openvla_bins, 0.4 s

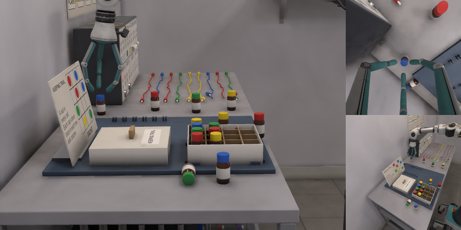R -227 -86 1615, -12 96 26, 23 28 -93, 43, tips 0 -28 199, 24 14 199, -24 14 199. Base. Camera 403, -2 -97 -25

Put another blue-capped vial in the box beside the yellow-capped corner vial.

129 136 130 128 128 128 49 128 132 128 125 126 128 131 126 128 128 128 128
